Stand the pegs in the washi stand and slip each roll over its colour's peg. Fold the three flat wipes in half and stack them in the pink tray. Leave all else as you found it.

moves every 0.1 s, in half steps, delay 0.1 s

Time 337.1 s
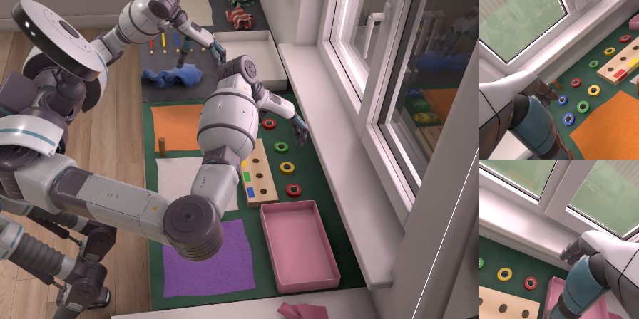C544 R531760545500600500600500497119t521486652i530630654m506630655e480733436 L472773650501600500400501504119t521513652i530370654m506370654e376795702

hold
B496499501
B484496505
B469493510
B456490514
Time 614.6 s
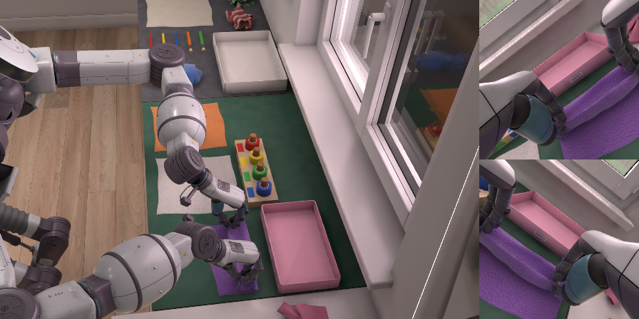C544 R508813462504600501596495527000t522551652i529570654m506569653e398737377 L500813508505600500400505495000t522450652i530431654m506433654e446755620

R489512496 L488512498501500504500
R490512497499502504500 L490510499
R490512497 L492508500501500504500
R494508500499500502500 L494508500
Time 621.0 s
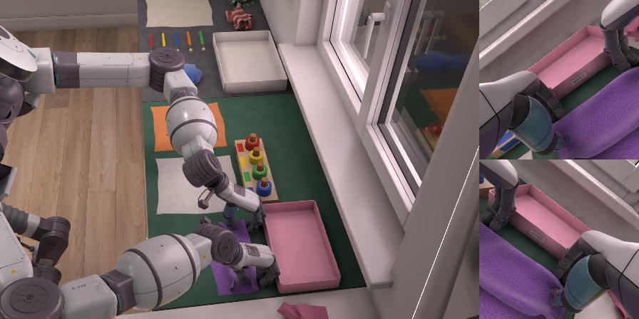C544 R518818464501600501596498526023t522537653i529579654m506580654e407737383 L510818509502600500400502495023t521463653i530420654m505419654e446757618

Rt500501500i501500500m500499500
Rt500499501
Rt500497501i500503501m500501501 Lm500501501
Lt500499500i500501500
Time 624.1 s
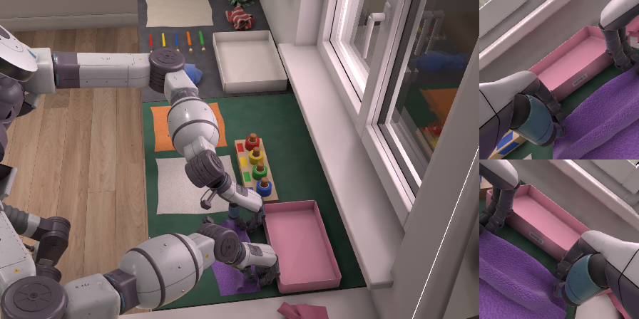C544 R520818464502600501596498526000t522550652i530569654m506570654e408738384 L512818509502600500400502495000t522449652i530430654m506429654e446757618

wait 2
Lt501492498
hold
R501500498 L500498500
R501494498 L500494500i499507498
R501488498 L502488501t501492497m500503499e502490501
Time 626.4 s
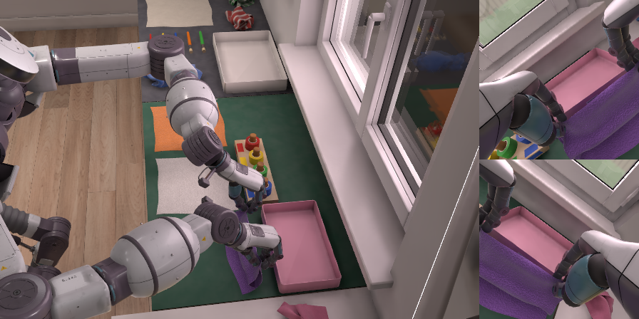C544 R521795463505600502596494526000t521550652i530569654m506569654e405731382 L512795509506600500400506495000t521449652i530431654m506432653e447745619

R512464502501500498500 L511462504501500496500
R512462502499500496500 L512464502
R512464502499500496500 L511464504501500498500
R512468502 L511466504501500496500e498478499
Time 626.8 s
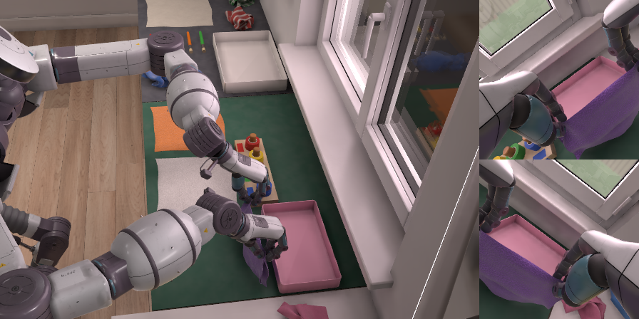C544 R523787464508600502596492526000t521550652i530569654m506569654e405729383 L515787510507600500400507495000t521449652i530431654m506432653e447741619

R510474501501500498500 L510474503e498478499
R506482500 L506484500
L502496501
R502498499
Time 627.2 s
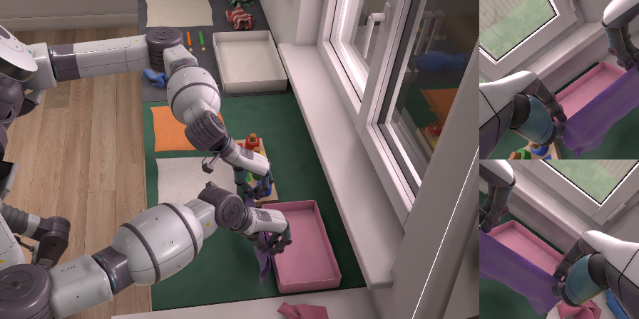C544 R525783464508600503596491526000t521550652i530569654m506569654e406727383 L516783510509600501401509495000t521449652i530431654m506432653e447738619

hold
L500500500
hold
hold
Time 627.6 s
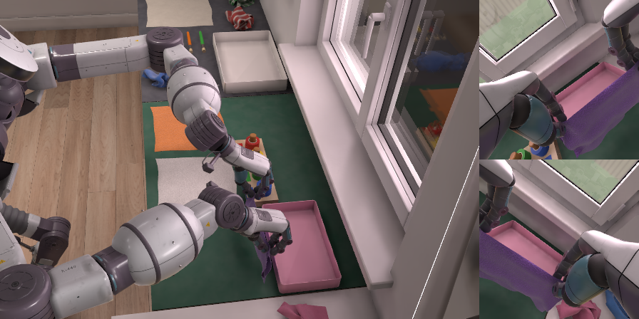C544 R525783464508600503596491526000t521550652i530569654m506569654e406727383 L516783510509600501401509495000t521449652i530431654m506432653e447738619

hold
hold
hold
hold
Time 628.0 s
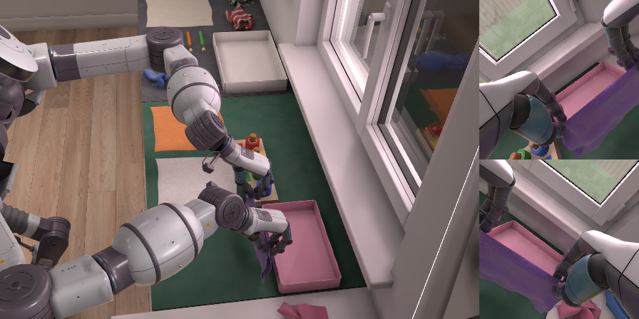C544 R525783464508600503596491526000t521550652i530569654m506569654e406727383 L516783510509600501401509495000t521449652i530431654m506432653e447738619

hold
hold
hold
hold
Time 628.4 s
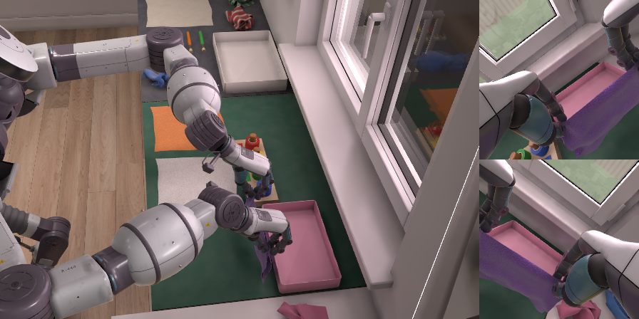C544 R525783464508600503596491526000t521550652i530569654m506569654e406727383 L516783510509600501401509495000t521449652i530431654m506432653e447738619

hold
R502500501 L502500501
R508498502 L508496502
R517494505501500498500 L518494503499500498500
R527490506 L528492504
R536490507501500498500 L534492506
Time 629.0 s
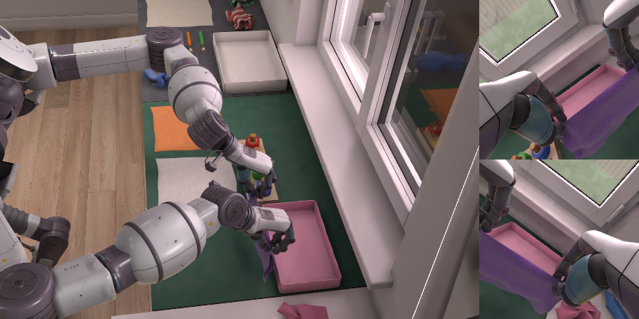C544 R528782465509600503596490526000t521550652i530569654m506569654e408727385 L520782511510600500401510495000t521449652i530431654m506432653e447738618

R538490507501500498500 L538490505501500498500
R538490507501500498500 L538492505
R536492507501500496500e521492519 L536494507499500496500e502494494
R534496506501500496500 L533498508
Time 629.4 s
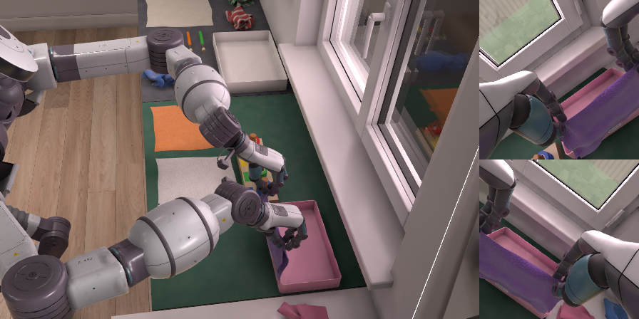C544 R536780466510599504596489526000t521550652i530569654m506569654e413726389 L528780512511599501401511495000t521449652i530431654m506432653e447738616

R534498506501500496500 L533498508499500496500
R532502506502500494500 L532502506500500494500
R522510503 L522510503
R511516499 L510516501
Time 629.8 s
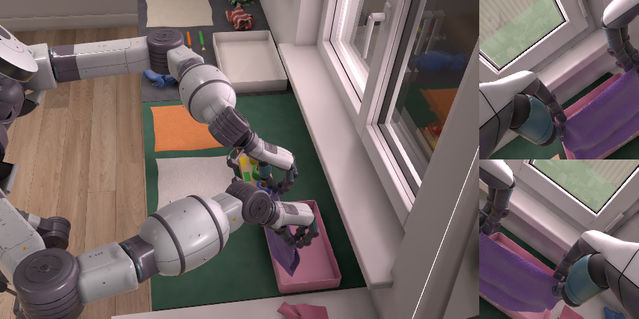C544 R543780467513599504595486526000t521550652i530569654m506569654e417726392 L534781513514599501401514495000t521449652i530431654m506432653e447739616

R500518500 L500518500
R496516501 L496516499
R496510499 L496510499
hold
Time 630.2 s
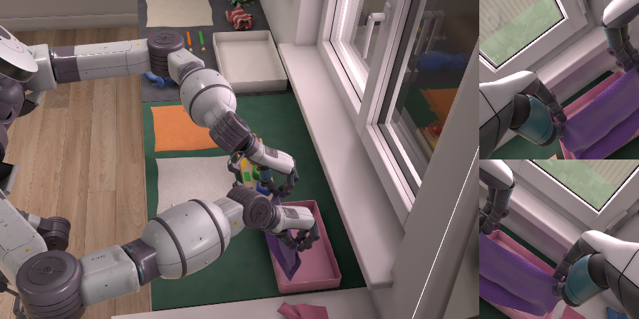C544 R543784467513599504595486526000t521550652i530569654m506569654e417728392 L534784513514599500401514495000t521449652i530431654m506432653e447741616

hold
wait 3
R504492501 L504492501
R506484502499500502500 L508484502501500502500e502484494
R508478502e509482511 L510478503e503482490
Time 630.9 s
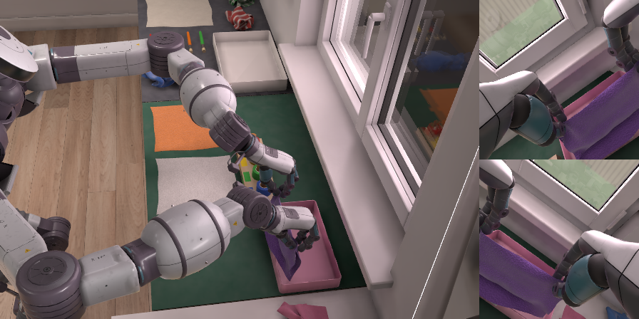C544 R543782468513599504596487526000t521550652i530569654m506569654e417728393 L535782513514599501401514495000t521449652i530431654m506432653e448739615

R510478501497500503500 L508476500501500504500e500482494
R508478500497500503500 L506478500
R502486501499500504500 L504484501499500504500
R492498498499500504500 L496496499499500504500
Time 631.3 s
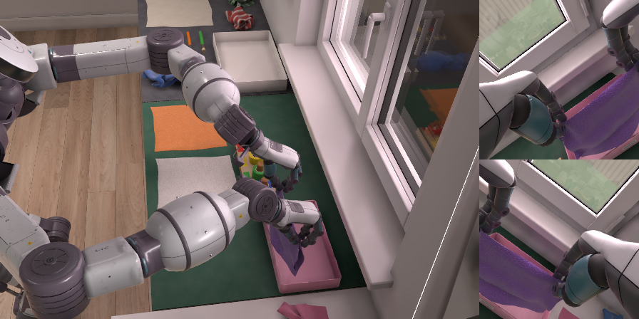C544 R544778468510599503596489527000t521550652i530569654m506569654e419724395 L536778514511599501401511495000t521449652i530431654m506432653e448737614

R489506496 L489506496
R486514498499500502500 L484514497501500502500
R488520498 L486518498
R492524498 L492524500
